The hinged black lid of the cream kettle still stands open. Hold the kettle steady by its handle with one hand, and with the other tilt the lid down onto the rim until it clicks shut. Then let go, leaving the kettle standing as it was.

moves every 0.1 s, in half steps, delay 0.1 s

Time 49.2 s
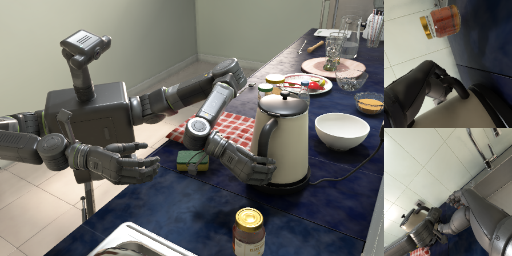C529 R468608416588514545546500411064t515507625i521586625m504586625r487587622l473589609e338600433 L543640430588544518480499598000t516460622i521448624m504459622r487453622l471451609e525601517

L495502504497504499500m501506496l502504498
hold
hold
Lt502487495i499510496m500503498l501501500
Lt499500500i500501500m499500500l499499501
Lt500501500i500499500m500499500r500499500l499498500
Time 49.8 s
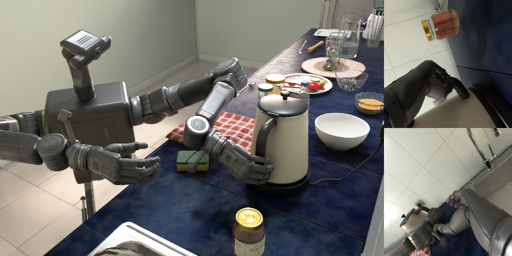C529 R468608416588514545546500411064t515507625i521586625m504586625r487587622l473589609e338600433 L542640431588544516482499598000t515462622i521448624m505459623r487453622l471451609e525601517

Lt500501500i500499500m500498500r500498500l499498500
Lt501501500i500499500m500498500r500497500l500498500
Lt500503500i500498500m500497500r500496500l500498500
Lt500511502i500490500m499487502r500486501l500484501
Lt500521502i500484499m499478503r500483500l503474499
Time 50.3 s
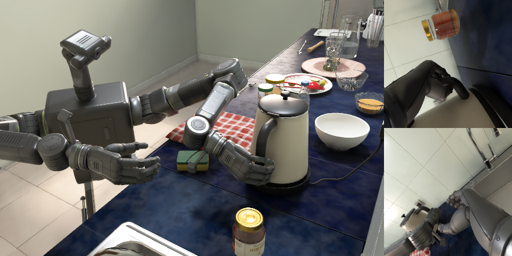C529 R468608416588514545546500411064t515507625i521586625m504586625r487587622l473589609e338600433 L542640431589544516483500598000t515463622i521444625m504455623r487448622l470447609e526601518

Lt501528501i500481500m500477502r500481500l503477499
Lt502532499i500481501m500479501r501483500l502482499
Lt501525498i500486501m500481500r500482500l500488500
Lt500505500m500486500
Lt501493501
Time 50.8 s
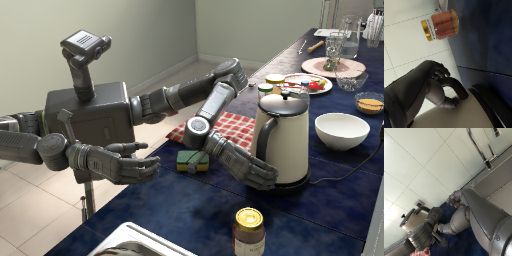C529 R468608416588514545546500411064t515507625i521586625m504586625r487587622l473589609e338600433 L542640431589544515483500599070t516503623i521417625m504419625r487417622l473414609e526602518

Lt500489502
Lt499492501m500499500
hold
Lt499498500
hold
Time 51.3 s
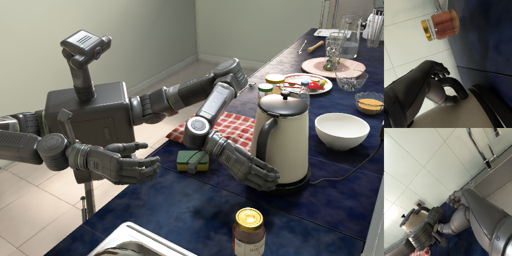C529 R468608416588514545546500411064t515507625i521586625m504586625r487587622l473589609e338600433 L542640431589544515483500599060t515491625i521416625m504416625r487415622l473413609e526602518

hold
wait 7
L494494502
L489492500
L478488498
L466482497
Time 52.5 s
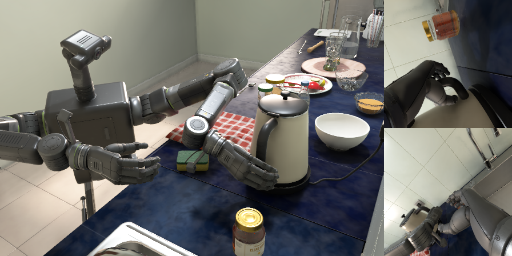C529 R468608416588514545546500411064t515507625i521586625m504586625r487587622l473589609e338600433 L540640431589544515483500599060t515491625i521416625m504416625r487415622l473413609e525601517

L452474494
L439468493
L429466506500496500500
L425470529499488503500
L428480551498482505500e481478484
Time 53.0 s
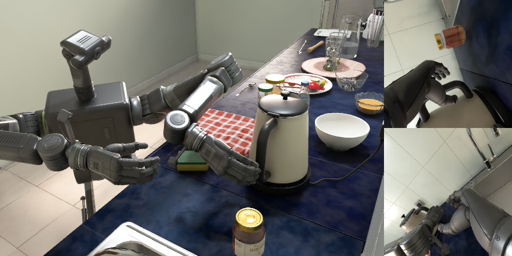C529 R468608415588514545546500411064t515507625i521586625m504586625r487587622l473589609e338600433 L525633432588544518480500598060t515491625i521416625m504416625r487415622l473413609e519593511

L439488568498478505500
L453498580498478505500
L464504586498480505500e493482520
L476510590500480504500e485468532
L486516592500480504500e479456543
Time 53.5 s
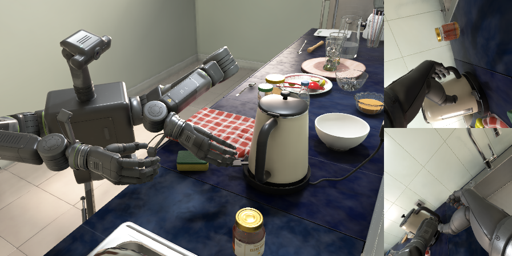C529 R468609416588514545546500411064t515507625i521586625m504586625r487587622l473589609e338600433 L514634454581549533461501592060t515491625i521416625m504416625r487415622l473413609e517588515

L499520591500478504500e483464548
L514526585498478505500e489476552
L526528574498478505500e493484551
L532524556500482504500e502496542
L530520535500488504500e507506527
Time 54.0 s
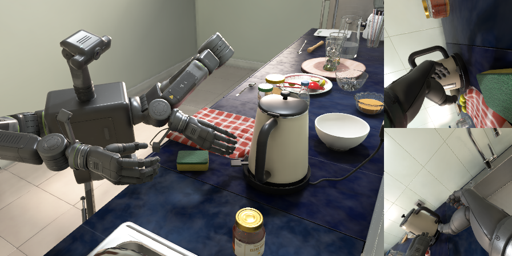C529 R468608416588514545546500411064t515507625i521586625m504586625r487587622l473589609e338600433 L518640472573552545447500585060t515491625i521416625m504416625r487415622l473413609e514582528

L523514519499492503500e504504516
L512504508e499498507
hold
L498496501
hold
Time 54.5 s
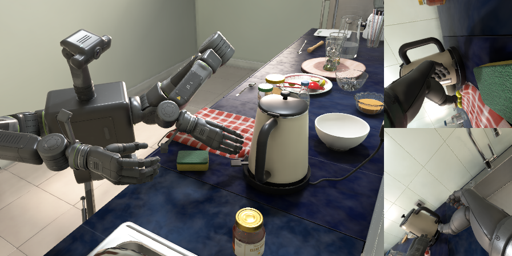C529 R468608416588514545546500411064t515507625i521586625m504586625r487587622l473589609e338600433 L522642474570553547444500583060t515491625i521416625m504416625r487415622l473413609e515582530

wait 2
L500498500
L506500498
L516502496
L523502493500498500500
L527502491
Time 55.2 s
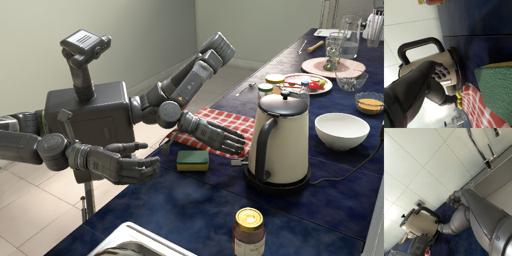C529 R468608416588514545546500411064t515507625i521586625m504586625r487587622l473589609e338600433 L524643473570553547444500583060t515491625i521416625m504416625r487415622l473413609e516584531

L528502489
L527500491
L528500490
L531500492m500499500r500495500
L530500490r500494500
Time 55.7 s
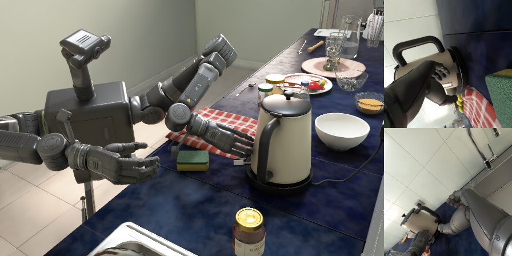C529 R468608416588514545546500411064t515507625i521586625m504586625r487587622l473589609e338600433 L531643471570553548444500583059t515491625i521416625m504417625r487419622l473414609e518586532

L527498491m500498500r500493500l500499500
L523498493r500493500
L516498496r500492500
L508498499m500498500r500492500
L504498500r500492500
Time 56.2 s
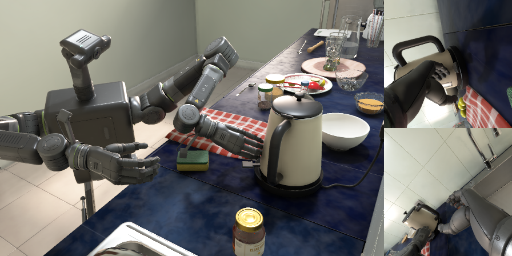C529 R468608416588514545546500411064t515507625i521586625m504586625r487587622l473589609e339600433 L537643469570553548444500583060t515491625i521416625m504416625r488418621l473413609e519588533

Lr500491500
hold
Lr500491500
Lr500490500
hold
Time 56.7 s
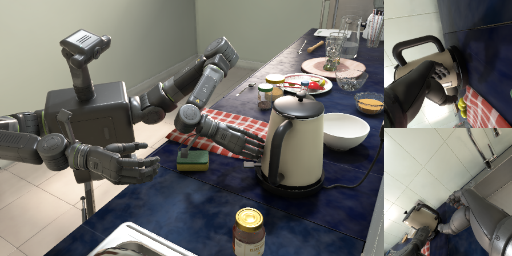C529 R468608416588514545546500411064t515507625i521586625m504586625r487587622l473589609e339600433 L537643469570553548444500583060t515491625i521416625m504415625r488417621l473413609e519588533

Lt500501500i500499500m500499500r499489500
L496496500t500507500i500493500m500494500r499483499l500498500
L487494501t500512500i500488500m500489500r499476498l500493498
L473484498m500491500r499476497
L458472493r499481497l500494498
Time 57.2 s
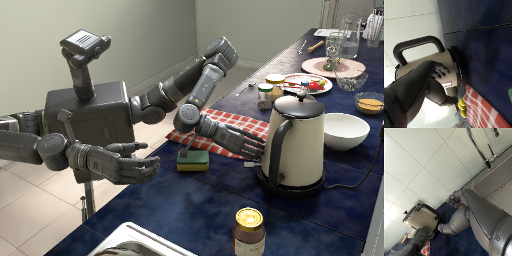C529 R468608416588514545546500411064t515507625i521586625m504586625r487587622l473589609e339600433 L535643469570553548444500583078t515499625i522406625m504406625r488404621l473408608e518586532

L446458485
L439450478r500507502l500498499
L437444472r501513503
L440442469r501512502
L448442467
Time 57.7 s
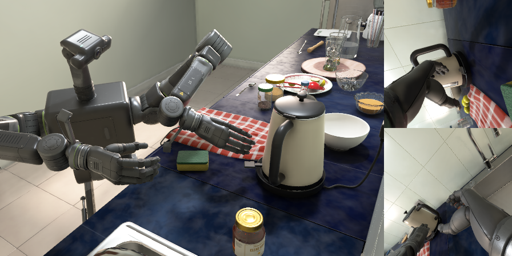C529 R468608416588514545546500411064t515507625i521586625m504586625r487587622l473589609e338600433 L522632463570553548444500583084t515503625i522404625m504404625r487400621l473406607e509576524

L454446467
L462454470
L469462476
L478472483
L485480491e495500487
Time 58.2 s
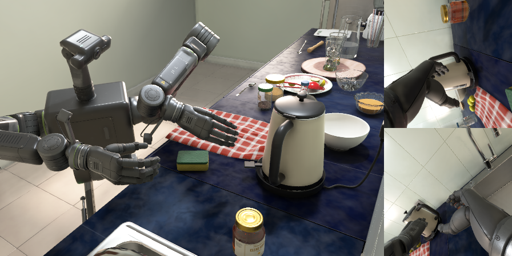C529 R468608416588514545546500411064t515507625i521586625m504586625r487587622l473589609e338600433 L512621455570553548444500583084t515503625i522404625m504404625r488403621l473406607e500571519

L492488497e503506490
hold
hold
hold
L496498502
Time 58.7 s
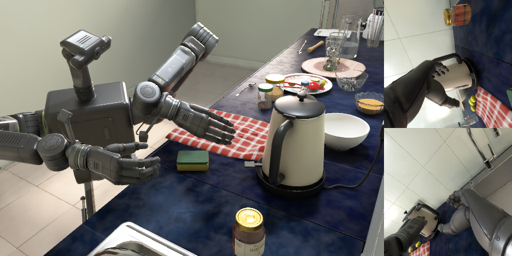C529 R468608416588514545546500411064t515507625i521586625m504586625r487587622l473589609e338600433 L511619454570553548444500583084t515503625i522404625m504404625r488403621l473406607e501571518

hold
hold
hold
hold
hold
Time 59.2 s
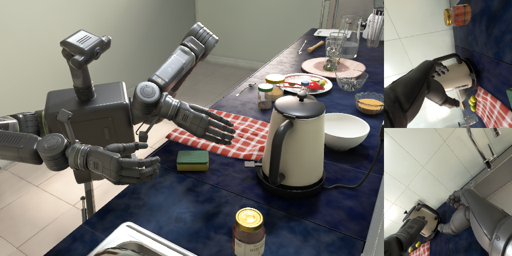C529 R468608416588514545546500411064t515507625i521586625m504586625r487587622l473589609e338600433 L511619454570553548444500583084t515503625i522404625m504404625r488403621l473406607e501571518

hold
hold
hold
hold
hold
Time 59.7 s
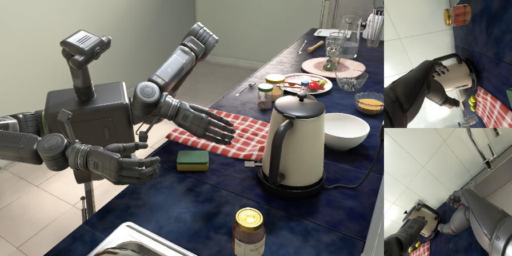C529 R468608416588514545546500411064t515507625i521586625m504586625r487587622l473589609e338600433 L511619454570553548444500583084t515503625i522404625m504404625r488403621l473406607e501571518

done
